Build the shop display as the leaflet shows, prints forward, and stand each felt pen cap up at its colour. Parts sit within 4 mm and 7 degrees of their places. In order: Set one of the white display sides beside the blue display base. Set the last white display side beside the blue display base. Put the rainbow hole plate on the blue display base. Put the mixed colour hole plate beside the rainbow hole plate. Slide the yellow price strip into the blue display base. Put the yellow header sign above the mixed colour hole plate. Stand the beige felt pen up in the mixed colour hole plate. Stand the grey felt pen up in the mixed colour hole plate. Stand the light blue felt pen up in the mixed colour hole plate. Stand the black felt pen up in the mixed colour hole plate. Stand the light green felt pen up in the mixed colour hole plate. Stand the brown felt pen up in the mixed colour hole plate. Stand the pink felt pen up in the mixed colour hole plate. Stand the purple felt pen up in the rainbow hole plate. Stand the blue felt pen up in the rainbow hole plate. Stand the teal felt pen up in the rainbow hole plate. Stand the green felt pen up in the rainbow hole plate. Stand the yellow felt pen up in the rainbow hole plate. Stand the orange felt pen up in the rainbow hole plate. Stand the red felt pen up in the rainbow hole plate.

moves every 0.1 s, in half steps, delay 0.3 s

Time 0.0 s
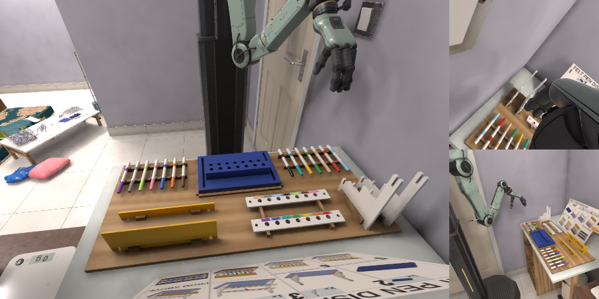C538 R576556410500600500523500403115t519487648i527625649m505626650r484626645e519556482

hold
B500500499
B500500495
B500500489
B500500484
B500500479
B500500474
B500500469
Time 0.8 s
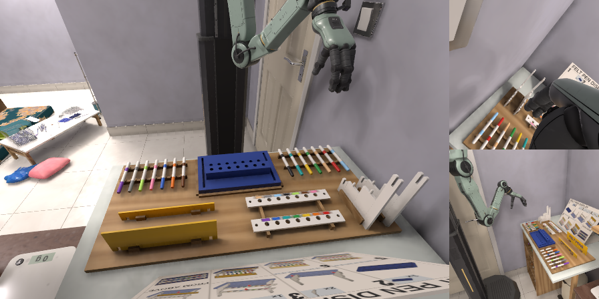C538 R574556408500600500521500402115t519487648i527625649m505626650r484626645e518556482

R497500499 B500500465
B500500460
B500500456
B500500452
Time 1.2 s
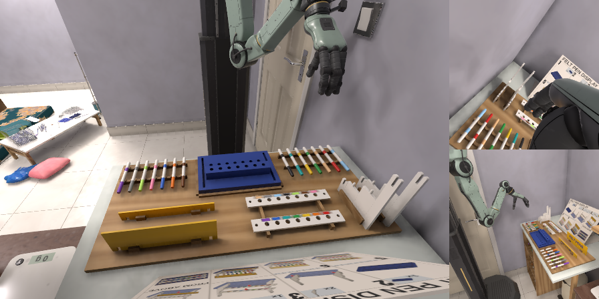C538 R565556402500600500513500401115t519487648i527625649m505626650r484626645e515556480

B500500449
B500500445
B500500442
B500500439
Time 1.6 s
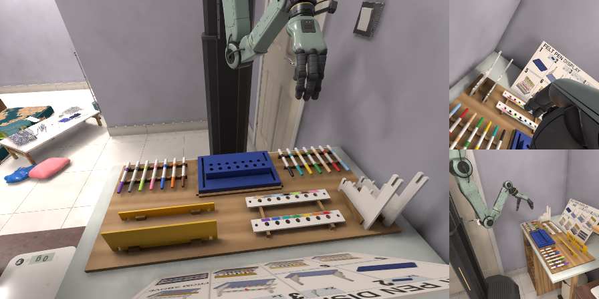C538 R548556394500600500499500400115t519487648i527625649m505626650r484626645e510556479

B500500437
B500500435
B500500433
B500500431
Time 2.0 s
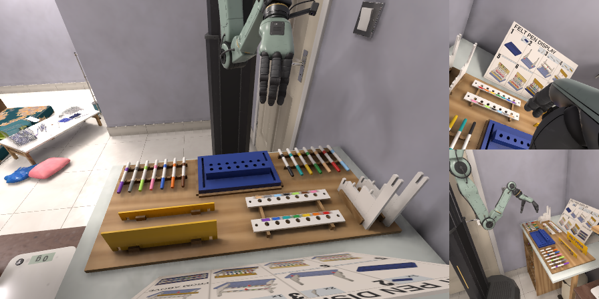C538 R526556388500600500481500402115t519487648i527625649m505626650r484626645e503556478

B500500431
B500500431
B500500430
B500500430
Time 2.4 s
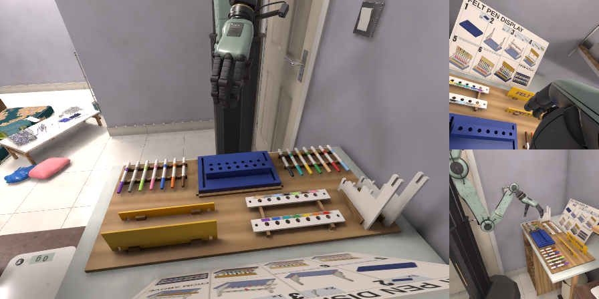C538 R499556385500600500461500408115t519487648i527625649m505626650r484626645e495556478

B500500431
B500500432
B500500433
B500500435
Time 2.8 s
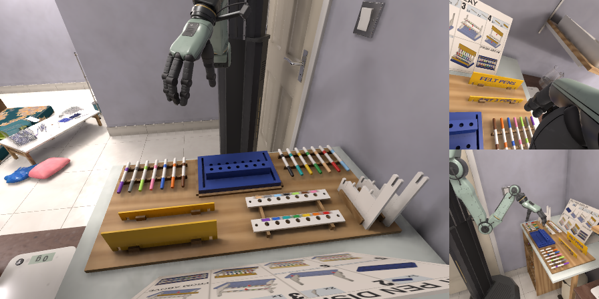C538 R472556389500600500442500418115t519487648i527625649m505626650r484626645e488556480

B500500437
B500500440
B500500443
B500500446
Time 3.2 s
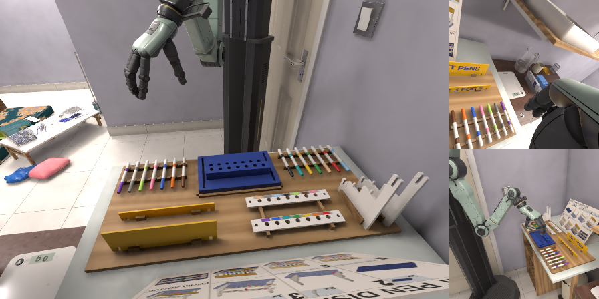C538 R447556397500600500427500432115t519487648i527625649m505626650r484626645e481556483

B500500449
B500500452
B500500456
B500500461
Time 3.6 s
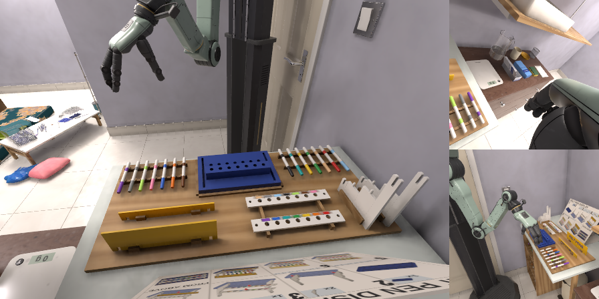C538 R427556409500600500416500445115t519487648i527625649m505626650r484626645e476556487

B500500466
B500500470
B500500475
B500500480
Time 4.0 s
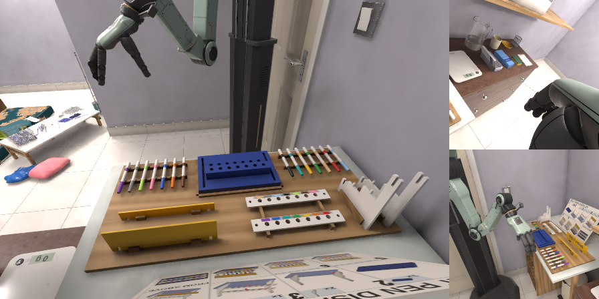C538 R414556419500600500410500457115t519487648i527625649m505626650r484626645e473556491

R502500499 B500500485
R501500497 B500500490
hold
B505500504
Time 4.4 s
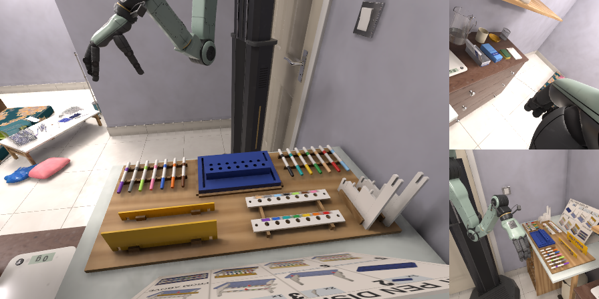C538 R407556426500600500407500463115t519487648i527625649m505626650r484626645e471556492

B518500518
B532501532
R492504495 B541502542
B543502543
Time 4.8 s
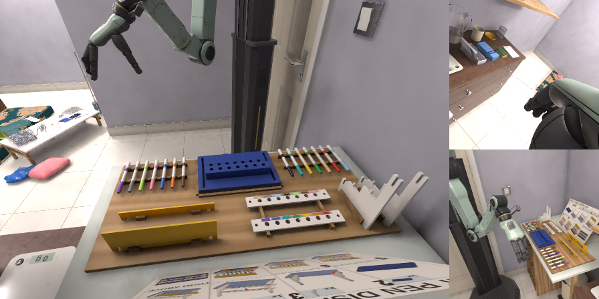C538 R407555425500600500407500464115t519487648i527625649m505626650r484626645e469556491

B539501538
R507498502 B529501528
B514500515
R505496507
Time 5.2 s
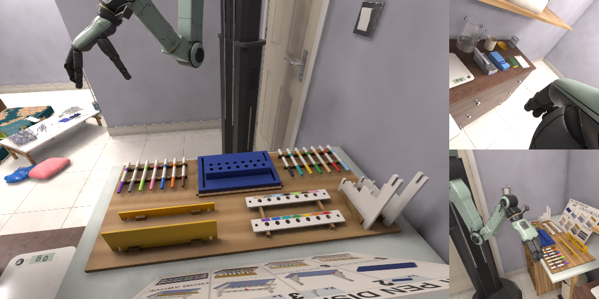C538 R400556404500600500413500451115t519487648i527625649m505626650r484626645e456556479

hold
hold
hold
hold
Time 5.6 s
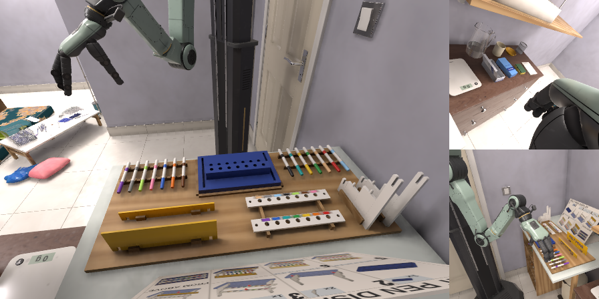C538 R401556401500600500414500449115t519487648i527625649m505626650r484626645e453556477

hold
hold
hold
Ri499500500m500496500
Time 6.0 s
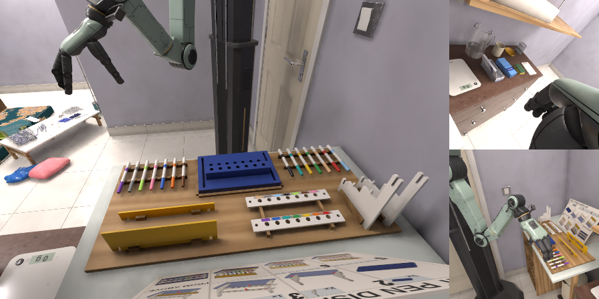C538 R400556401500600500414500449115t519487648i527625649m505626650r484626645e453556477

Ri497500500m500472496r500482501
Ri494500500m501440475r500449490
Ri494500499m502438453r502426457
Rm502460449r503443438
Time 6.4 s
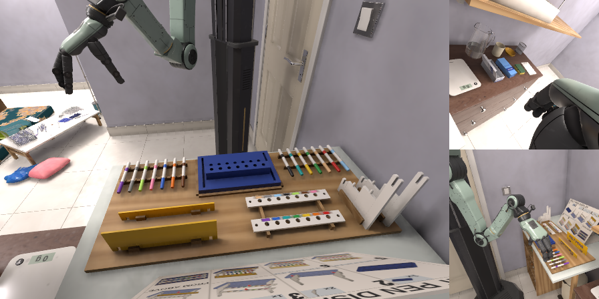C538 R401556401500600500414500449115t519487648i527625649m505623650r484626645e453556477

Ri498501499m502484468r503475447
Rm501496489
Rm501498493r500500492
Rt500501500i499501500
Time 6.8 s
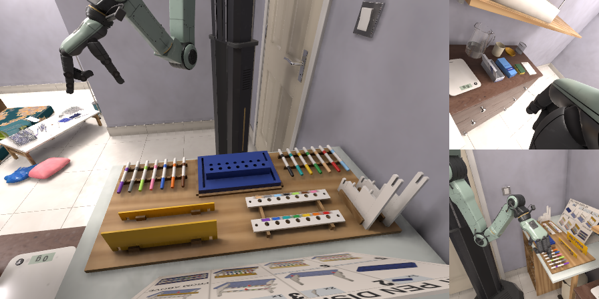C538 R401556401500600500414500449082t519487647i521621650m507556600r486548595e453556477

R516500496499494503500t500504501i500497500r500500499
R533502492498486505500t500507501i500494500
R552506484498476505500t500510501i500491500
R568508476497470508500t500511500i500490499
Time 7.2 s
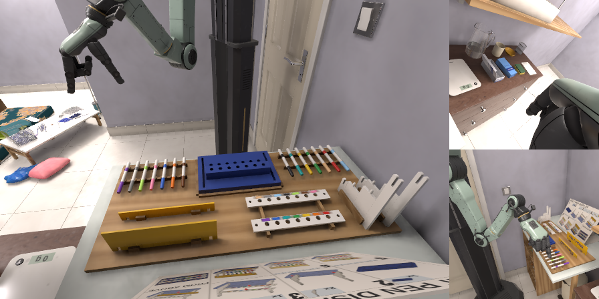C538 R401556401500600500414500449079t520488648i520620650m508553590r486548580e454556478

R575510471495466508500t500511500i500490500
R577512473495464508500t500511500i500490500
R577510473495464508500t500511500i500490500
R579510472495464508500t500511500i500489500
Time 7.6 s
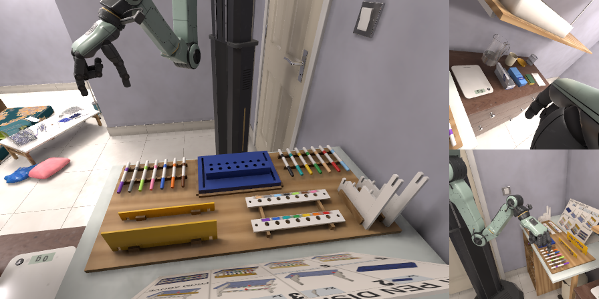C538 R413557397494600497426494433061t520500649i520608650m508553590r487548580e459557484

R579512472495464508500t500511500i500489500
R578512474495464508500t500510500i500489500
R578510474495462508500t500510500i500489500
R580510474494462507500t500510500i501489500
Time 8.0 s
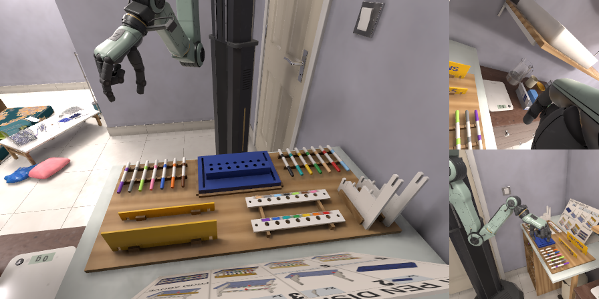C538 R430559390488599492447487416042t520513649i520595650m508553590r487548580e461558491

R581512476494464507500t500510500i500495500
R581512476493464509500t500510500i500495500
R581512476493464509500t500501499i500496499
R582512475494464507500t501510497i502485496m500500498r500500498
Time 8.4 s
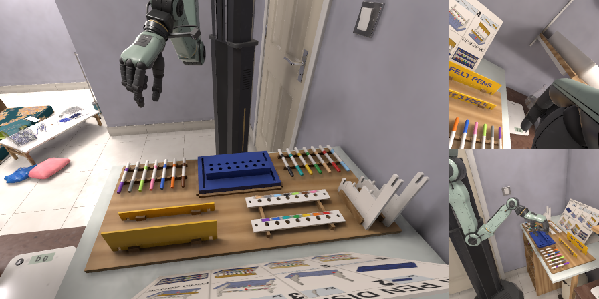C538 R448562384484598485473481406023t520525649i520582650m508553589r487548580e462558496

R582514475495464508500t500501500i500499500m499500500r499500500
R582512475493464509500t500502501r499500500
R583512477493464509500t499499501r500500501
R585512476493464509500t500508498i501492498m500500499r501500499
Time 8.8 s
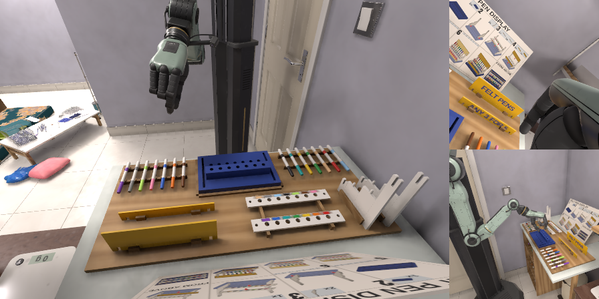C538 R466564379482595476501476403009t520534647i521572648m508553588r487548579e461558496

R587512475493464509500t500501500i500501500m501500500r501500500
R586514478491464510500
R586514478491464510500m500500501
R588512477493464509500
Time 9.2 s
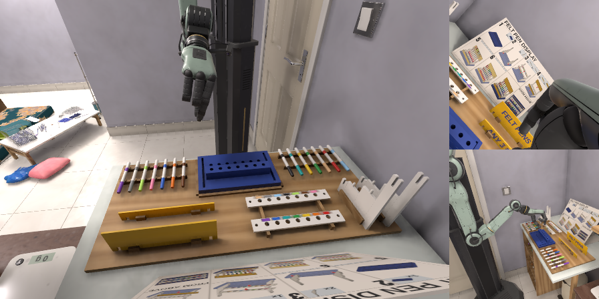C538 R484567373482592467529473408006t520537647i521573649m508553589r487548579e462558494

R589512476492464507500
R590514478490464508500
R590514478489464511500
R591516480491464510500
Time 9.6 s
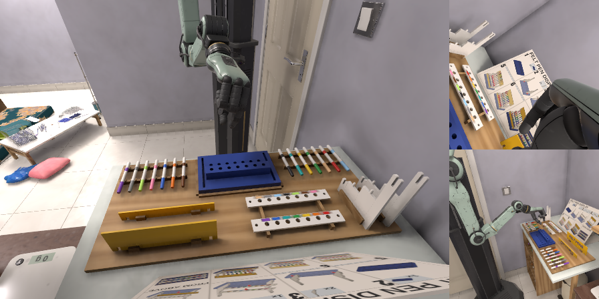C538 R504570368484589457554471421011t520535649i521577650m508553590r487548579e464558488

R593516479490464508500
R592516478488464509500
R592516478489464511500
R595516479489466511500
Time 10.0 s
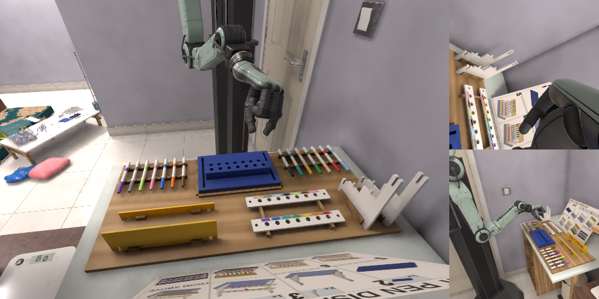C538 R524573363490584447575472441011t520535649i521578650m508553590r487548579e468557481

R597514478489466511500
R595514479489464511500
R595514481489464511500
R597516480490466512500
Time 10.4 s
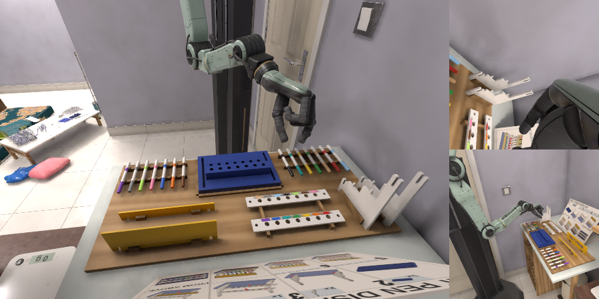C538 R548577358498578438592476468011t520535649i521578650m508553590r487548579e475555472

R594516477490468512500
R591518476489468511500
R569522474492476507500
R541524472495486504500
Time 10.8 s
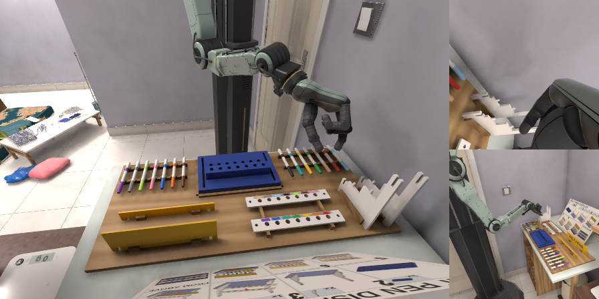C538 R567580354506574433598483491011t520535649i521578650m508553590r487548579e485549460

R516516481
R503504492500498500500
hold
hold
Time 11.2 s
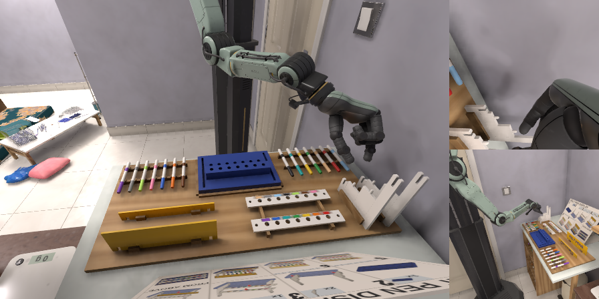C538 R580585349512571430599489506011t520535649i521578650m508553590r487548579e492544452

R499522481
R501544463
R502550456
R504546454
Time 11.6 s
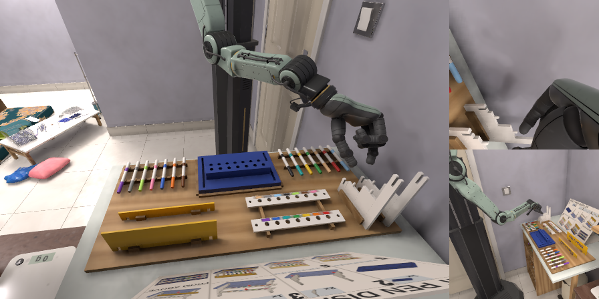C538 R580585348512571430599489506011t520535649i521578650m508553590r487548579e493543451

R502538461498500501500
R502528471
R501516487
hold
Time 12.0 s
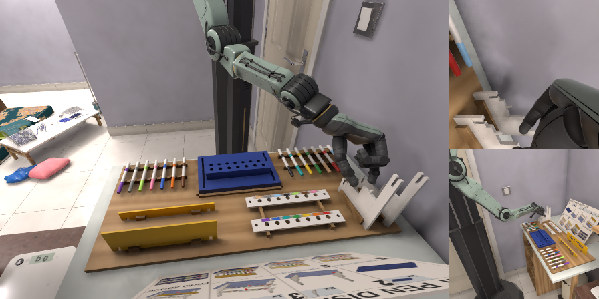C538 R581596338512571430599489506011t520535649i521578650m508553590r487548579e497536441

hold
R500498500t500501500
Rt500505500i500497500
hold
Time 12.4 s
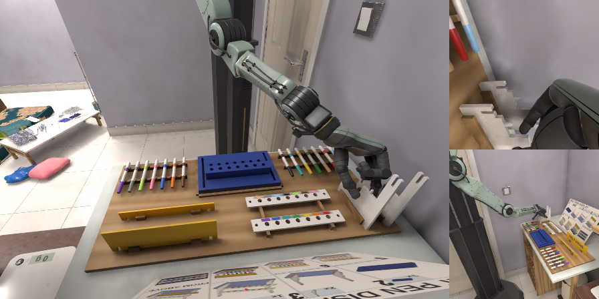C538 R581599335512570430599489506011t520535649i521578650m508553590r487548579e498534439

Ri500496500
Rt499504500i500496500
Ri500496500
Rt500504500i501496500
Rt500504500i500496500
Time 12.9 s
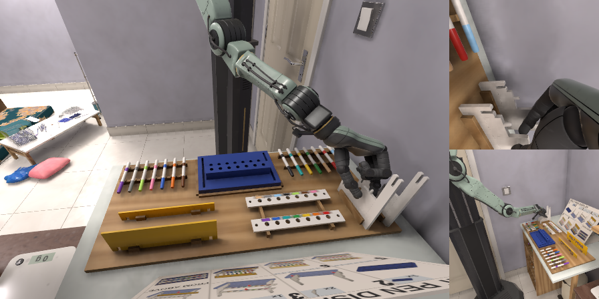C538 R581599335512570430599489506005t520539649i521574650m508553590r487548579e498533438

Rt500504500i500496500
Rt500504500i500496500
Rt500504500i500496500
Rt500501499i500499499
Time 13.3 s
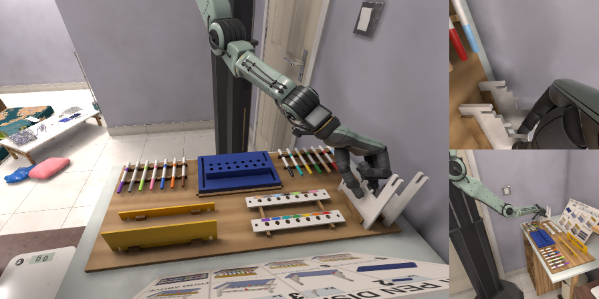C538 R581599335512570430599489506000t519544649i521569650m508553590r487548579e498533438

Rt501505498i501495498m500500498r500500498
Rt501506498i501494498m500499496r500500496
hold
R500482500m500500496r500500496
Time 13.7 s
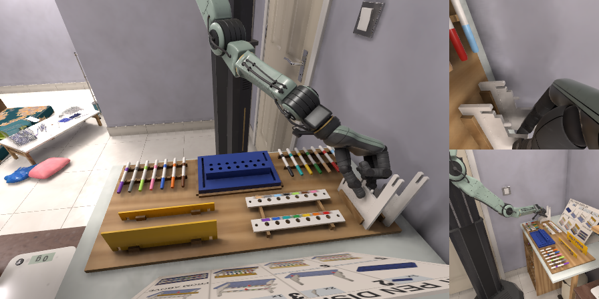C538 R581599335512570430599489506000t519545649i522568650m508553590r487548579e498533438

R498460501m500500496r500500497
R489444500m500500496r500500497
R477444502501500497500m500500496r500500497
R452456508502498495500
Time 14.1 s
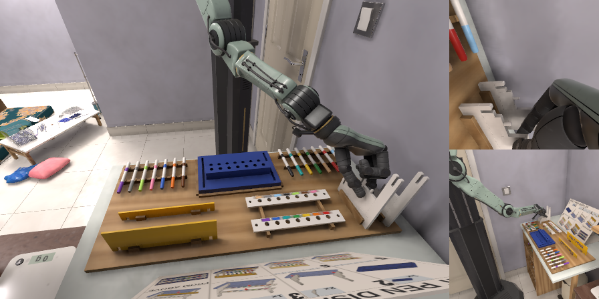C538 R581596335512570430599489506000t520546649i522567650m508552585r487548575e498535440

R423476512502498495500m500500497r499501498
R405490515502498493500
R398494518502500493500m500501498r500502498
R396496519502500493500
